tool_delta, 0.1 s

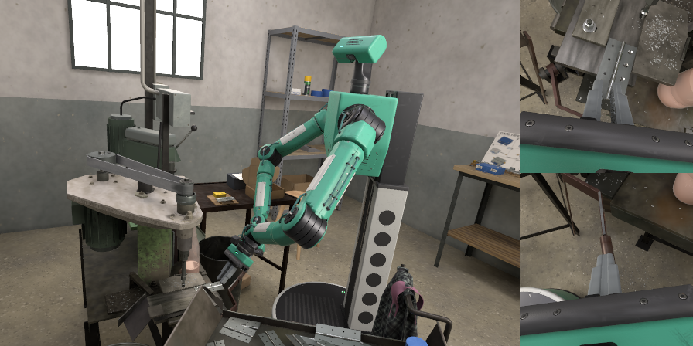R 2 770 1213, -27 71 -65, -93 -1 37, 0. L -73 716 1048, -55 75 -38, -60 -4 80, 12. Base. Camera 836, 3 27 96, 100 -9 0

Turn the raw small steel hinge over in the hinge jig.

R500500500 L504501499514476478528 B500500500
